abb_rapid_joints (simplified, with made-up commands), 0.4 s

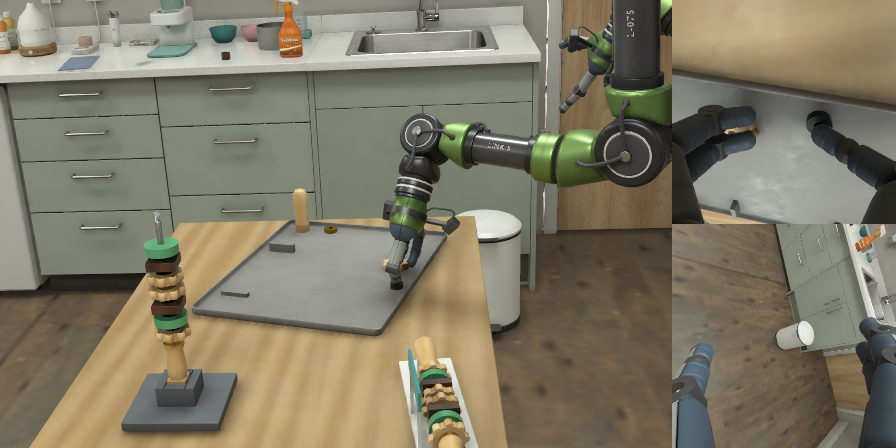R joints 6 -15 135 19 -97 30, 496 -231 240, 83 -12 -54, 38 -58 72, 126, tips 0 -75 146, 12 74 147, -12 74 147. L joints 17 -11 103 -34 -90 -73, 392 366 17, 23 -2 -97, -49 86 -13, 44, tips 0 31 129, 12 -30 131, -12 -30 131. Torso joints 753. Base. Camera -695 1393 675, 72 -59 -35, -65 -76 -6
T_ROB_R: MoveAbsJ [5.6,-14.7,134.8,18.7,-97.2,29.7], v10, fine, tool0;
T_ROB_R: g_MoveTo 126.1;
T_ROB_R: Set_thumb [0.0,-74.9,145.6];
T_ROB_R: Set_index [11.5,73.7,146.7];
T_ROB_R: Set_middle [-11.5,73.7,146.7];
T_ROB_L: MoveAbsJ [16.8,-11.4,103.3,-33.7,-90.0,-73.4], v10, fine, tool0;
T_ROB_L: g_MoveTo 43.9;
T_ROB_L: Set_thumb [0.0,31.0,129.5];
T_ROB_L: Set_index [11.5,-30.0,130.7];
T_ROB_L: Set_middle [-11.5,-30.1,130.8];
Set_torso [752.8];
Set_base [0.0,0.0,0.0];

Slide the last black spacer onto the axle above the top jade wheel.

T_ROB_R: Set_thumb [0.0,-74.8,145.6];
T_ROB_R: Set_index [11.5,73.6,146.7];
T_ROB_R: Set_middle [-11.5,73.6,146.7];
T_ROB_L: MoveAbsJ [17.7,-8.5,103.6,-36.0,-96.9,-78.8], v50, fine, tool0;
T_ROB_L: g_MoveTo 31.8;
T_ROB_L: Set_thumb [0.0,25.7,129.9];
T_ROB_L: Set_index [11.5,-24.1,130.7];
T_ROB_L: Set_middle [-11.5,-24.1,130.8];
Set_base [0.0,-0.1,0.0];
